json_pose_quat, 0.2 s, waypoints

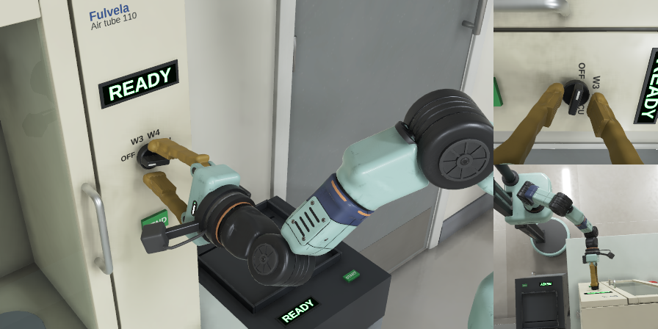R 330 -418 1230, 0 -100 0, -26 0 97, 30. Camera 666 153 1672, -53 -64 -56, -77 64 1
{"arm": {"position": [0.330, -0.418, 1.230], "rotation": [0.700, 0.702, -0.093, 0.091], "gripper": 0.030}}

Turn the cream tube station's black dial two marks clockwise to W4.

{"arm": {"position": [0.330, -0.418, 1.231], "rotation": [0.697, 0.705, -0.090, 0.095], "gripper": 0.000}}
